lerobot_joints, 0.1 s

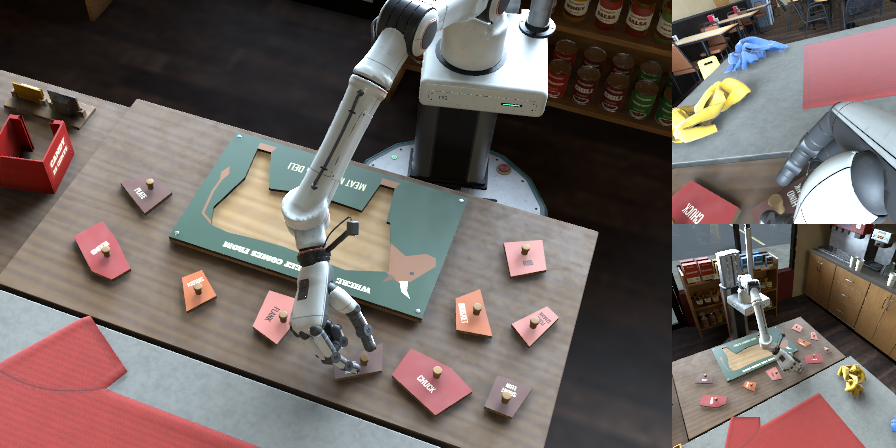R joints 26 64 64 -84 -45 142, 878 -159 40, 29 69 -66, 91 -40 -2, 17, tips 22 39 176, 22 94 178, 9 61 105, -14 57 94, -30 56 85. Torso joints 517. Base. Camera 1728 -87 1487, -62 -9 -78, -15 99 1
{"j1.pos": 25.6, "j2.pos": 64.0, "j3.pos": 64.5, "j4.pos": -84.4, "j5.pos": -44.5, "j6.pos": 141.7, "grip.pos": 13, "thumb_x.pos": 21.7, "thumb_y.pos": 39.0, "thumb_z.pos": 176.4, "index_x.pos": 21.9, "index_y.pos": 93.9, "index_z.pos": 178.2, "middle_x.pos": 8.9, "middle_y.pos": 61.4, "middle_z.pos": 105.1, "ring_x.pos": -14.1, "ring_y.pos": 56.9, "ring_z.pos": 94.0, "little_x.pos": -30.4, "little_y.pos": 55.5, "little_z.pos": 85.1, "t1.pos": 516.8, "forward.pos": 0.0, "left.pos": 0.0, "turn_left.pos": 0.0}

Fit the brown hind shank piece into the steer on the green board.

{"j1.pos": 25.4, "j2.pos": 64.5, "j3.pos": 64.4, "j4.pos": -83.7, "j5.pos": -44.2, "j6.pos": 141.0, "grip.pos": 9, "thumb_x.pos": 21.7, "thumb_y.pos": 42.0, "thumb_z.pos": 176.4, "index_x.pos": 21.9, "index_y.pos": 88.9, "index_z.pos": 178.2, "middle_x.pos": 8.7, "middle_y.pos": 62.3, "middle_z.pos": 105.2, "ring_x.pos": -14.2, "ring_y.pos": 56.7, "ring_z.pos": 94.2, "little_x.pos": -30.0, "little_y.pos": 56.3, "little_z.pos": 84.6, "t1.pos": 516.8, "forward.pos": 0.0, "left.pos": 0.0, "turn_left.pos": 0.0}
